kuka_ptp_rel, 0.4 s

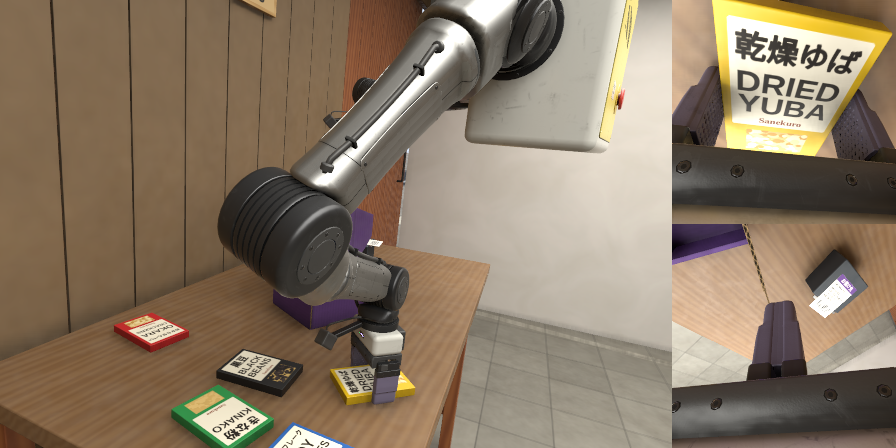R joints 88 42 -97 119 72 -85 7, 472 -166 357, 20 -7 -98, 93 -30 21, 0. L joints 20 49 -92 118 19 -70 139, 171 203 13, 0 0 -100, 81 -58 0, 85. Torso joints 504. Base. Camera -136 803 424, 55 -81 -21, -82 -57 8

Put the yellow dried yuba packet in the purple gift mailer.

L: PTP_REL {A1 0.36, A2 1.18, A3 0.55, A4 3.31, A5 0.52, A6 -2.20, A7 0.14}
L: GRIP(82.2)
